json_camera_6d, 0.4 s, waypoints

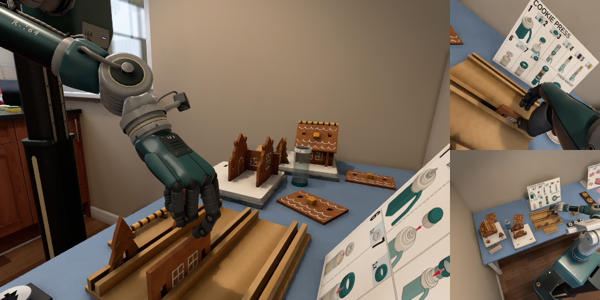R -50 108 372, -2 97 26, 85 15 -50, 20, tips 15 29 124, 23 64 125, 6 65 125, -10 40 66, -21 39 60. Base. Camera 308, 2 -97 -25
{"arm": {"position": [-0.050, 0.108, 0.372], "rotation": [0.520, -0.212, 0.827, 0.854, 0.148, -0.499], "gripper": 0.020, "thumb": [0.015, 0.029, 0.124], "index": [0.023, 0.064, 0.125], "middle": [0.006, 0.065, 0.125], "ring": [-0.010, 0.040, 0.066], "little": [-0.021, 0.039, 0.060]}, "base": [0.000, 0.000, 0.000]}

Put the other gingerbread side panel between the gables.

{"arm": {"position": [-0.051, 0.138, 0.381], "rotation": [0.527, -0.205, 0.825, 0.850, 0.152, -0.505], "gripper": 0.020, "thumb": [0.015, 0.029, 0.124], "index": [0.023, 0.064, 0.125], "middle": [0.006, 0.065, 0.125], "ring": [-0.010, 0.040, 0.066], "little": [-0.021, 0.039, 0.059]}, "base": [0.000, 0.000, 0.000]}
